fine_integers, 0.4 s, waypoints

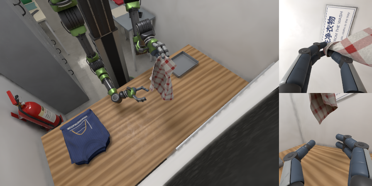R 600 -63 223, 80 55 22, 57 -82 -5, 54, tips 0 -36 145, 12 35 147, -12 35 147. L 686 7 612, 95 -20 23, 21 -8 -97, 0, tips 0 4 145, 12 -5 147, -12 -2 146. Base. Camera 1013 -329 1049, -46 25 -85, 58 81 -8
59958,-6328,22339,-16338,-4617,-20156,5396,0,-3617,14533,1151,3496,14651,-1152,3483,14660,68600,687,61183,-9772,11589,-15047,0,0,368,14545,1151,-483,14740,-1151,-178,14583,0,0,0

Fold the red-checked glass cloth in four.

59117,-6130,21648,-15441,-3955,-21701,5417,0,-3643,14536,1152,3531,14655,-1151,3519,14665,68207,1193,62468,-9474,11232,-15249,0,0,-2672,12511,1152,2148,13231,-1151,1953,13313,-5,-9,-2
